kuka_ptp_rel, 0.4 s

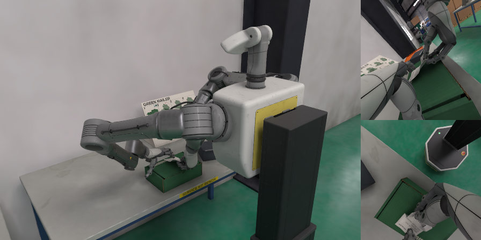R joints 86 22 -107 107 -132 68 119, 515 -22 912, 89 0 -45, -45 0 -89, 0, tips 18 45 134, 25 55 136, 6 55 135, -11 51 132. L joints 66 49 -108 91 -5 13 69, 572 76 876, 3 -20 -98, -17 96 -20, 104, tips 6 39 115, 25 -142 112, 7 -143 112, -12 -144 108. Torso joints 838. Base. Camera -603 810 1726, 74 -55 -39, -61 -80 -3

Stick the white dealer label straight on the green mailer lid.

R: PTP_REL {A1 0.39, A2 -0.16, A3 -0.44, A4 -0.07, A5 0.16, A6 -0.43, A7 0.33}
R: GRIP(0.1)
R: SET_index({index_x 0.3, index_y 1.0, index_z -0.3})
R: SET_middle({middle_x 0.1, middle_y -1.0, middle_z -1.0})
L: PTP_REL {A1 -2.58, A2 -2.50, A3 0.95, A4 -2.93, A5 0.17, A6 -0.15, A7 -1.57}
